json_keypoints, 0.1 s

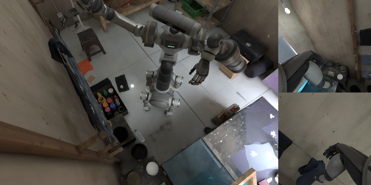R 286 -643 1576, 28 -30 -91, 63 -66 41, 56, tips 13 5 104, 18 73 105, 3 74 105, -11 74 102, -23 73 92. L 484 131 1551, 16 -33 -93, -99 -9 -14, 50, tips 13 -8 104, 17 -70 106, 4 -71 106, -10 -71 102, -23 -73 92. Camera 953 -10 2253, -42 -13 -90, -24 97 -3
{"right": {"points": [252.1, -607.4, 1685.5, 262.5, -618.1, 1560.6, 309.8, -668.2, 1591.6], "thumb": [12.8, 5.0, 104.4], "index": [17.8, 72.9, 104.9], "middle": [3.4, 73.6, 105.3], "ring": [-10.6, 73.8, 102.2], "little": [-22.9, 73.5, 92.2]}, "left": {"points": [464.1, 170.3, 1663.1, 449.2, 127.9, 1546.5, 518.0, 134.0, 1556.4], "thumb": [12.9, -8.1, 104.4], "index": [17.3, -70.1, 105.6], "middle": [3.7, -70.6, 105.5], "ring": [-10.4, -71.2, 102.1], "little": [-23.4, -72.9, 91.7]}}

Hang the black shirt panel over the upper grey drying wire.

{"done": true}
